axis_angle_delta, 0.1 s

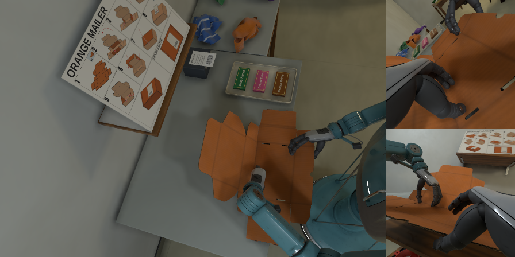R 330 -71 811, 37 66 -66, 86 2 50, 69, tips 14 3 124, 21 87 125, 4 87 125. L 465 72 799, 1 -1 -100, -6 100 -1, 47, tips 16 -15 124, 21 -75 125, 4 -77 125. Base. Camera 437 335 1906, 28 -35 -89, -94 -28 -18

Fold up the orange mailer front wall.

right position: 1.6 0.6 2.4; rotation: -0.34 0.92 0.19 8.2; gripper: 5.4; thumb: 0.2 0.5 0.0; index: 0.0 0.0 0.0; middle: 0.0 0.0 0.0
left position: -0.2 0.2 -1.2; rotation: 0.61 0.67 -0.42 0.6; gripper: 4.4; thumb: -0.2 -0.4 0.1; index: 0.0 -0.2 0.0; middle: 0.0 -0.1 0.0
base: 0.0 0.0 0.0
